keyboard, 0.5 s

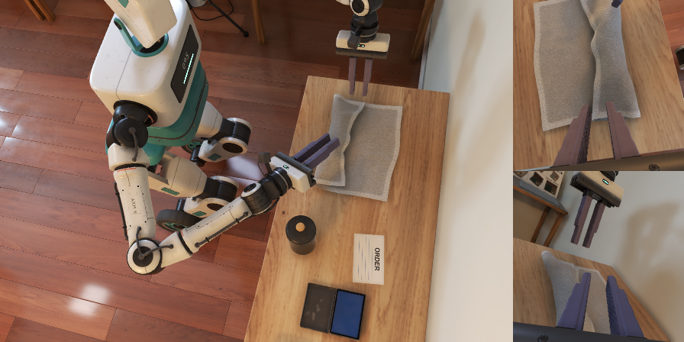R 49 1105 589, 74 16 65, 65 -40 -64, 24. L 138 1116 751, -4 94 -34, -96 5 26, 24. Base. Camera 1207, -12 90 42, 99 13 0

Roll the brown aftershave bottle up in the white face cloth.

R> d10 r7 w23 i16 e21 l8
